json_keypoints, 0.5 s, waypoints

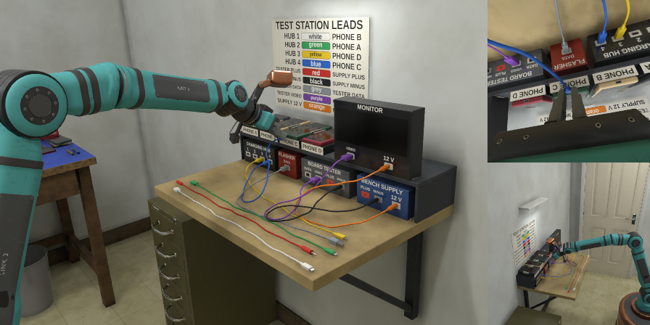R 994 107 147, 77 -5 -64, 7 100 0, 11. Camera 67 -878 535, 59 74 -33, 77 -64 -7
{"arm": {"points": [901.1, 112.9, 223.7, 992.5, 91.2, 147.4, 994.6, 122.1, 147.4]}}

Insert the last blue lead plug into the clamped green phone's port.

{"arm": {"points": [915.2, 112.1, 225.2, 1006.3, 95.9, 148.1, 1007.6, 115.9, 148.1]}}
